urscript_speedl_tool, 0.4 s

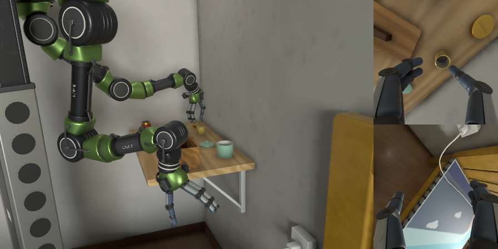R -8 492 795, 46 86 -21, 78 -50 -36, 126, tips 0 -75 146, 12 74 147, -12 74 147. L 34 425 1601, 0 100 0, 63 0 77, 51, tips 0 35 145, 12 -33 147, -12 -33 147. Base. Camera 515, -1 27 96, 100 5 0

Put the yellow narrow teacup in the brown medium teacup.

speedl(in_tool([0.000, 0.000, 0.000, 0.00, 0.00, 0.00]), a=5) # right
rq_move(0) # right
set_thumb([0.000, 0.000, 0.000]) # right
set_index([0.000, 0.000, 0.000]) # right
set_middle([0.000, 0.000, 0.000]) # right
speedl(in_tool([-0.008, 0.023, 0.040, 0.00, 0.00, 0.00]), a=5) # left
rq_move(151) # left
set_thumb([0.000, 0.000, 0.000]) # left
set_index([0.000, 0.000, 0.000]) # left
set_middle([0.000, 0.000, 0.000]) # left
set_base([0.000, 0.000, 0.000])
